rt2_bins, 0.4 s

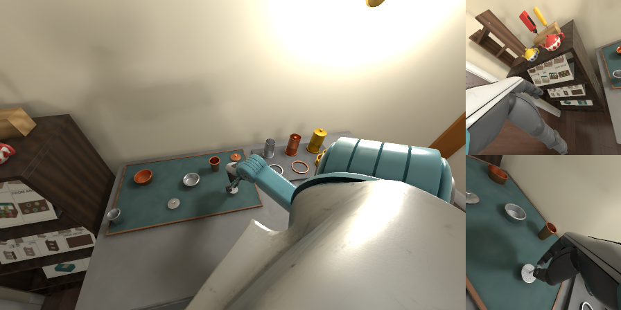R 361 -417 870, 1 0 -100, 90 -43 1, 0, tips 15 34 124, 16 56 126, 7 44 66. L 516 257 1170, 0 0 -100, -100 0 0, 96, tips 15 12 123, 21 -106 124, 4 -106 125. Base. Head -52 45. Camera 84 -64 1486, 44 -55 -71, -79 -62 0

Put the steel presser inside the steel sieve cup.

0 128 128 137 128 128 128 255 128 128 128 128 128 128 128 128 126 128 128 128 128 128 128 0 128 128 128 128 128 128 128 128 128 128 128 128 128 128
